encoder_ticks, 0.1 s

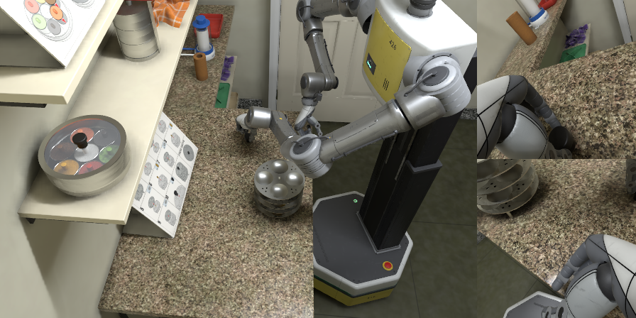R joints 12 61 -86 131 1 -42 111, 246 -127 910, -42 55 -72, 88 5 -47, 13, tips 15 30 134, 16 72 136, 7 47 80, -11 44 71. L joints 58 4 -94 76 39 -35 30, 494 -239 892, 0 0 -100, -27 96 0, 15, tips 15 -28 134, 17 -72 135, 7 -47 77, -11 -43 69. Torso joints 938. Base. Camera 745 899 2141, -11 -63 -77, -97 22 -4
2186,2747,1067,3544,2062,1565,3307,13,15,30,134,16,72,136,7,47,80,-11,44,71,2703,2095,977,2913,2493,1654,2384,15,15,-28,134,17,-72,135,7,-47,77,-11,-43,69,938,0,0,2048

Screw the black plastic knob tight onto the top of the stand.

2186,2747,1067,3544,2062,1565,3307,13,15,30,134,16,71,136,7,47,80,-11,44,72,2711,2108,984,2942,2492,1638,2391,0,16,-43,130,18,-59,132,7,-47,74,-11,-43,66,938,0,0,2048
